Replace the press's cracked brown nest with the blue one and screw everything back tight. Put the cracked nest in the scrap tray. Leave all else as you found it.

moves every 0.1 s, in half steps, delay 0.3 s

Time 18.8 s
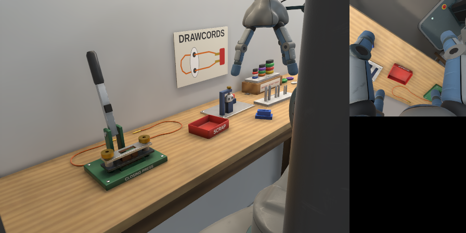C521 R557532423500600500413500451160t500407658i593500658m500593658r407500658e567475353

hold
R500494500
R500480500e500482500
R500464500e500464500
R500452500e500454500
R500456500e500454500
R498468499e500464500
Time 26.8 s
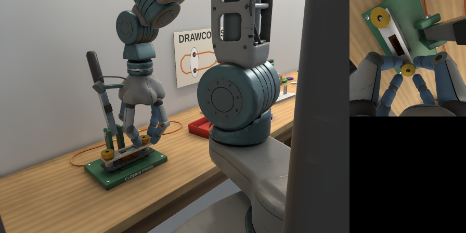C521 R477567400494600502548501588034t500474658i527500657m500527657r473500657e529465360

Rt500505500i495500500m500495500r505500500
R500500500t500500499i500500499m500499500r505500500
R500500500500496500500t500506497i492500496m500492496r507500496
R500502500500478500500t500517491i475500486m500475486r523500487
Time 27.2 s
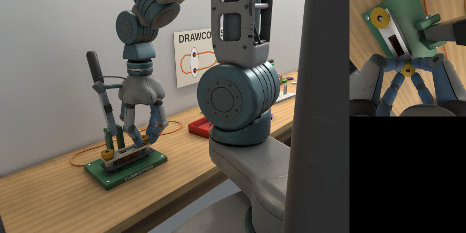C521 R477567400494600502548501588025t500479658i523500658m500522658r478500658e529465360

R500500500503456500500t500522488i468500481m500468481r530500481
R500498500504426498500
R500498500506400499500t500520489i470500482m500470482
R500498500506388499500t500521489i468500481m500468480r530500481
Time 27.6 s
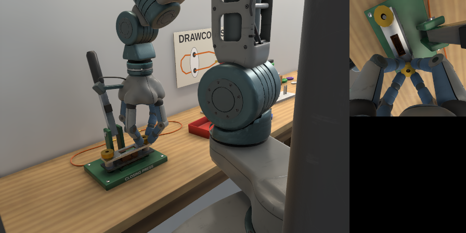C521 R477568400494600501534501594021t500480657i521500657m500521657r480500657e529465361

R500498500506386499500t500524486i465500477m500464476r534500477
R500498500507386497500t500526484i461500473m500461472r537500473
R500498500507384497500t500527483i460500471m500460470r539500471
R498498499507384500500
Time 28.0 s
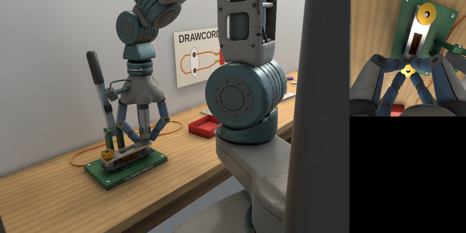C521 R477568400495600501460497592021t500481657i521500657m500521657r481500657e531465363

R498498499506386499500
R498498499505386496500
R498498499505386496500
R498498499502392494500
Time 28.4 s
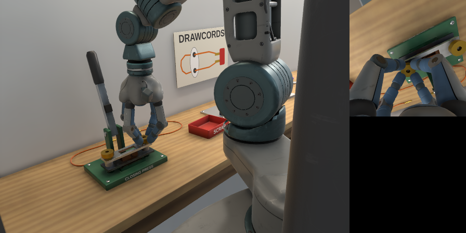C521 R477568400495600501405495532021t500481656i520500657m500521657r481500657e532465365

R498498499501404491500
R500498497502440494500
hold
hold
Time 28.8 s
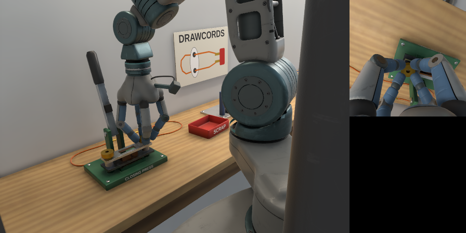C521 R477567400499600500410499457021t500481656i520500656m500520657r481500657e530466368

hold
R523496492t500514493i478500488m500477487r522500487
R538496485500500500500t500501500i499500500m500501500r499500500
R517496470t500497500i503500500m500502500r498500500
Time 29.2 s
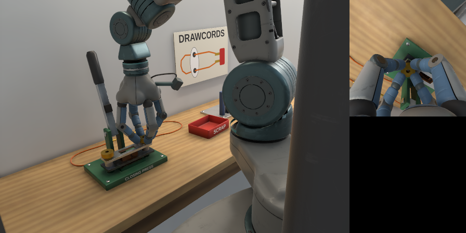C521 R477567400500600500415500448021t500481656i520500656m500520657r480500657e530466368

R484498464t500495500i507500501m500502499r500500498
R455502494t500492500i509500501m500503499r504500496
R457502533t500494501i507500501m500504500r508500496
R490500555t500500499m500503500r505500497
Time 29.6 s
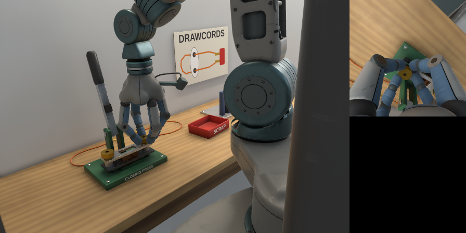C521 R478567397499600500415499448026t500479656i521500656m500523657r466500661e533465366

R532502545t500505499r501500500
R557502507r499500501
R550502469i493500498m500501500
R508502444i497500499m500496499
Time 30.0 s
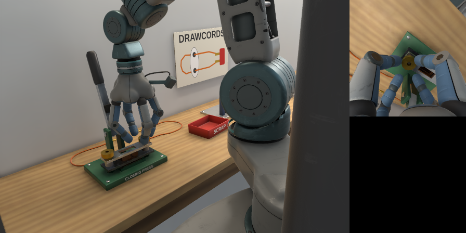C521 R476567403500600500415500447037t500471657i534500659m500527657r473500656e529466369

R468502452t500499500i499500500m500492498
R444502492
R452502529m500499500r509500497
R490498555
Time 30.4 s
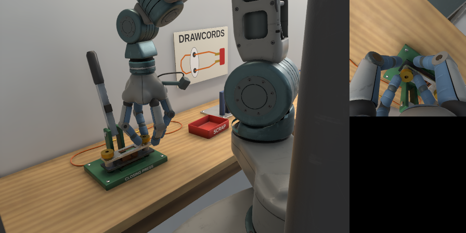C521 R478567397499600501414499448038t500472657i528500657m500529657r464500660e533465366

R528502550t500507498r501500499
R555500510t500503499i496500499m500499500r501500500
R552502473t500504498i486500495m500493497r507500497
R513502445t500500501i497500499m500497499r499500500
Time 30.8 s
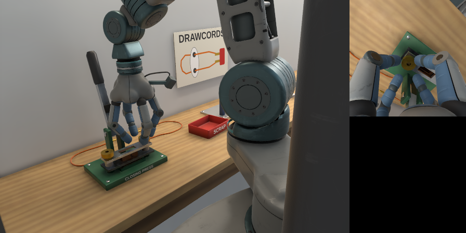C521 R475567403500600499415500448039t500471657i535500659m500528657r472500657e528466370

R475502450t500499501m500493498r498500501
R447502484m500496499
R448502524m500499500r508500498
R486500554m500501500
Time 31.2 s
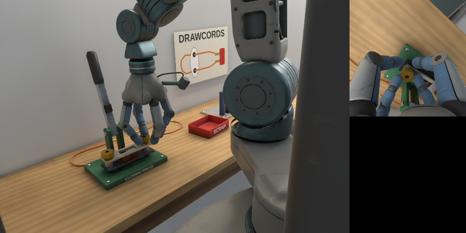C521 R479567397499600501414499449037t500472657i527500657m500528657r464500659e533465366

R523502554t500507498m500501500
R552500513r501500500
R555500476t500501500i492500498r500500501
R516500447r499500500
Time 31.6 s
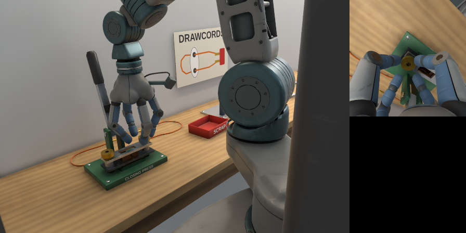C521 R475567403500600499415500448038t500471658i536500659m500528657r472500657e528466370

R479500448m500492498
R447500484i499500500r502500499
R446502520m500498500r509500498
R484500550i501500500
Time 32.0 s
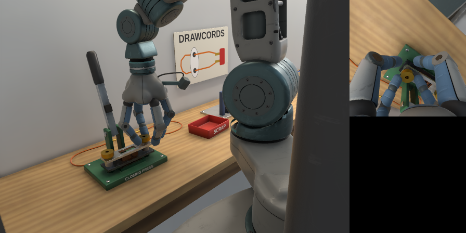C521 R479567397499600501414500449039t500472658i528500657m500530658r464500659e533465365

R517502555m500501500r502500499
R549500518t500504498
R556500481t500501499i492500498r499500500e556496484
R522500449m500499500
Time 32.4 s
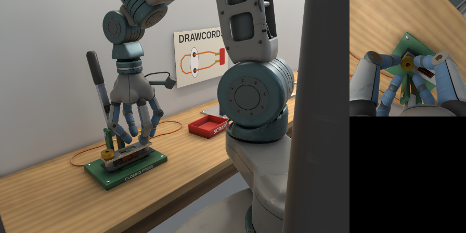C521 R475567403500600499415500448038t500471658i535500659m500528657r472500657e527466369

R484500444i498500500m500492499
R448500480m500494499r501500500
R442502515m500498499r509500498
R479500549
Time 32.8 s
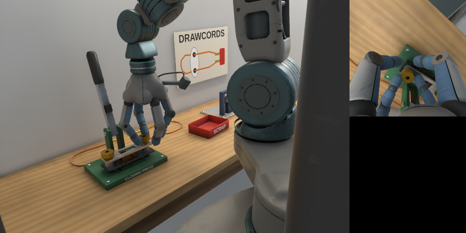C521 R480566397499600501414500449039t500472657i528500657m500530658r464500659e534465366

R513500557t500506499r502500499
R546502521t500505499m500501500
R558500485t500501500i493500498
R525500452i494500498
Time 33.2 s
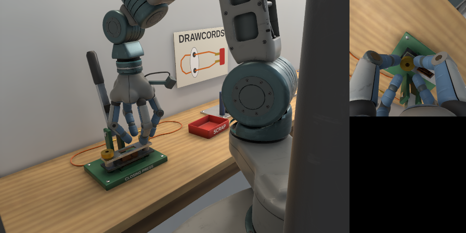C521 R474567403500600499415500448038t500471657i535500659m500528657r472500657e528466370

R488502442t500499500i498500499m500493498
R450500476m500493499
R441502509m500498500r508500498
R474500546r508500498
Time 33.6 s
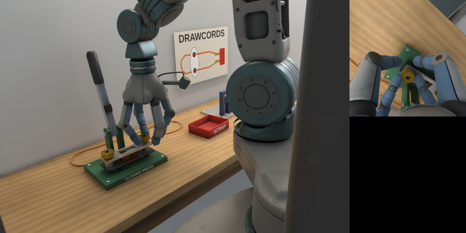C521 R480566397499600501414499449039t500472657i528500657m500530658r464500659e534465366

R508500560t500506499r503500500
R544502527t500506499r501500500
R559500491t500502500
R530498455i493500498r499500500
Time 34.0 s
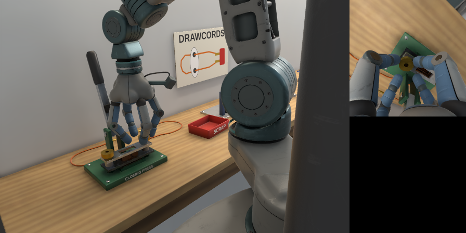C521 R474567403500600499415500448039t500470658i534500659m500528657r472500657e527466370

R493500441t500499500i498500500m500493498
R454500472m500493498
R439502505m500498499r508500498
R469502542r509500498
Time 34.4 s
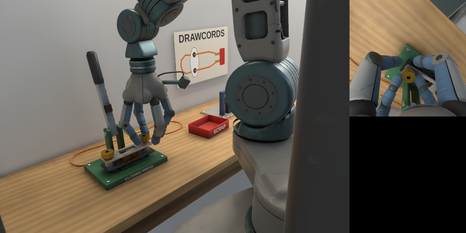C521 R480566398499600501414500449039t500472658i528500657m500530658r465500659e534465366

R504500560t500506499r503500500
R541500532t500507498
R560500496t500502499i494500498r499500500
R535500459i492500498
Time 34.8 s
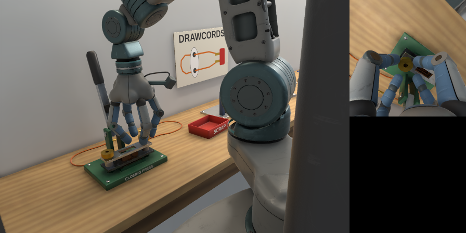C521 R474567402500600499415500448039t500470658i534500659m500528657r472500657e527466370

R499502440i498500499
R459500468m500492498
R440502501m500497499r507500498
R465500539m500499500r510500497
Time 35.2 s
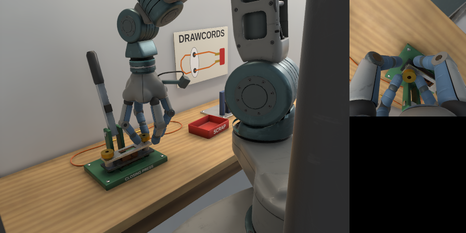C521 R480566398499600501414500449039t500472657i528500658m500531658r465500659e535465366

R498500560r504500499
R536502536t500506499r501500500
R559500501t500501500
R537498463i492500498
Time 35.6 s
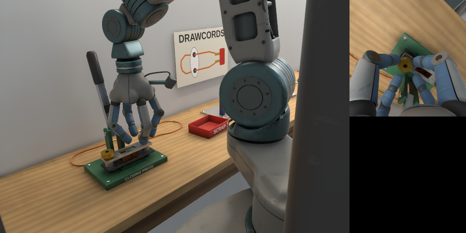C521 R474567402500600499415500448038t500471657i533500659m500528657r472500657e527466369

R503500441i497500499
R463500463i499500500m500491497
R444502492m500497499
R474502516r509500498
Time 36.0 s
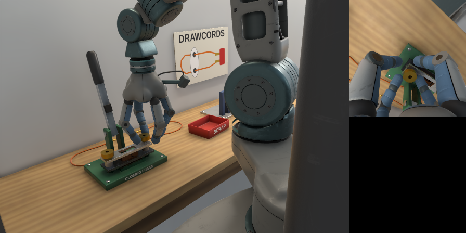C521 R480566398499600501414499449040t500472657i528500657m500531658r466500659e534465366

R510498527r504500499
R520500517t500506498r501500499
hold
R502500501r499500500
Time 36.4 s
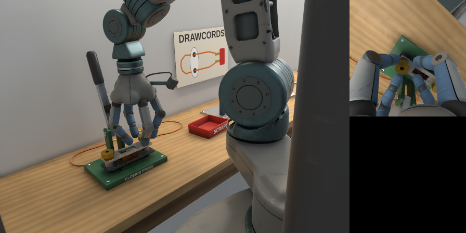C521 R476566399500600500414500448039t500470658i528500657m500528657r472500658e530466367

Rt500500501
hold
Rt500504500i495500500m500496500r504500500
Rt500506500
Ri495500500m500496500r504500500
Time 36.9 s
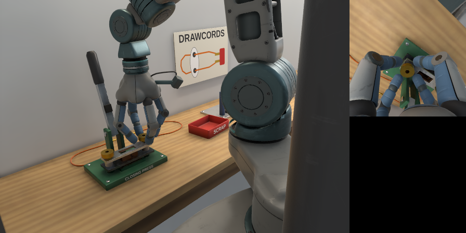C521 R477566400500600500415500448037t500472658i528500657m500528657r472500657e531465367

Rt500505500i495500500m500496500r504500500
Rt500505500i495500500m500496500r504500500
Rt500501500i495500500m500496500r504500500
Rt500503499i497500499m500497499r503500499
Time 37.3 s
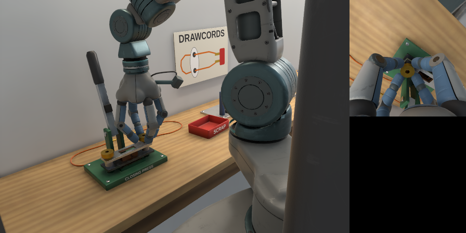C521 R477566400500600500415500448027t500478658i523500658m500524657r476500657e531465367

Rt500507496i490500495m500490495r510500495
Rt500512494i484500491m500483492r516500492
Rt500512494i482500490m500482491r518500491
R500492500
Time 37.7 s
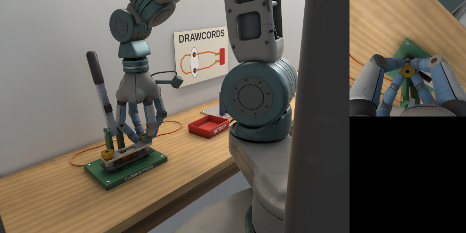C521 R477566400500600500415500448024t500479658i521500658m500523658r477500658e531465367

R500478500
R509472491500512500500
R520480475500532500500
R540492452500558500500
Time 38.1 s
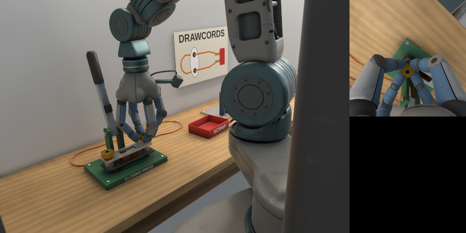C521 R477564400500600500415500448023t500480657i520500657m500522657r478500657e532465367

R558498433500584500500
R566504427498594499500e586506471
R562514431498588499500e579506490
R545540451498566499500e543500509
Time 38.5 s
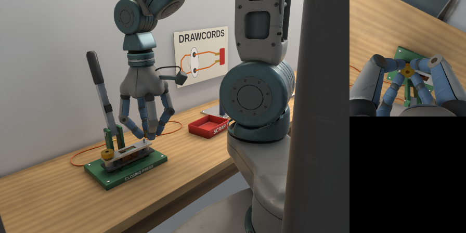C521 R485562391500600501401500485023t500480657i520500657m500522657r478500657e542465360

R522574474497534500500e487492525
R507584490497512500500e454492529
R502566497e455496522
R501540498e469500515
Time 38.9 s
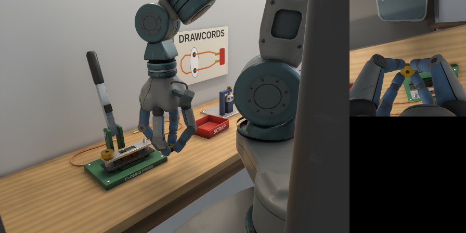C521 R494570381500600501405500532022t500480657i520500657m500522657r478500657e551465361

R500522500e483502510
R500510503
hold
R500500500
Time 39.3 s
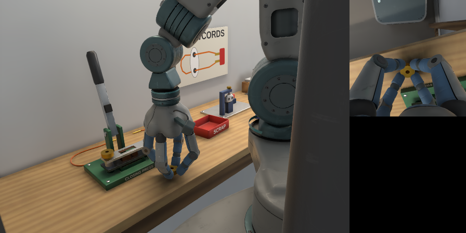C521 R494581380500600500406500533022t500480657i520500657m500522657r478500657e544465364

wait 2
Rt500508496i488500494m499487494r513500494
R500502500t500503499i496500498m500495498r505500498
R500500500t500499500i501500500m500501500r499500500
R500496500t500497500i503500500m500503500r497500500
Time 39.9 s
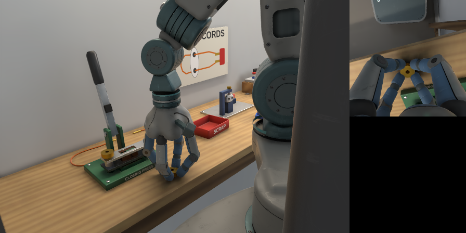C521 R494581380500600500405500533023t500480657i520500657m500522657r478500657e543465365

R500484500t500495500i505500500m500505500r495500500
R500466500t500488500i512500500m500511500r489500500
R500432500t500490500i510500500m500508500r492500500
R496406499500506500500t500494500m500505500r495500500
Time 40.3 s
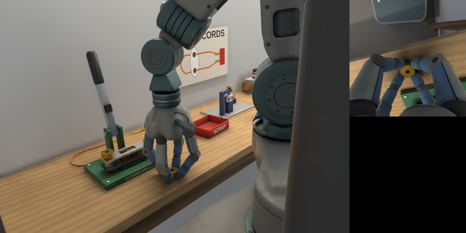C521 R494580380500600500405500533029t500477657i523500657m500525657r475500657e544465364

R479412495501528498500i502500500r499500500
R460440491501554498500
R437470491501580498500
R425490495502598501500
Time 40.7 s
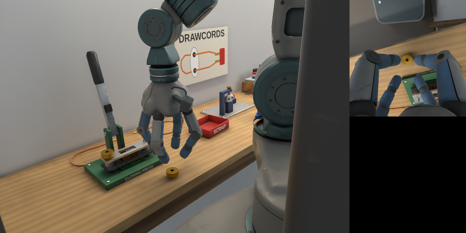C521 R493564380499600501408499540046t500467657i532500657m500533657r467500657e554465361

R421500500503606502500e430502518
R420500504504608505500
R424500509504608505500
R419500513503604507500
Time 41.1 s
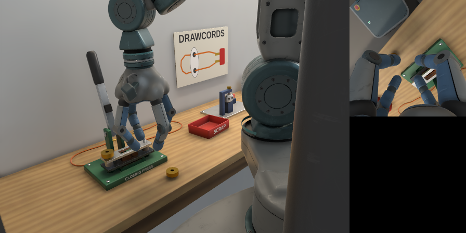C521 R478560379500600502452498588046t500467657i532500657m500533657r467500657e543465364

R428502514504596505500
R445500514504582505500
R463508510502554504500
R481516506500526503500
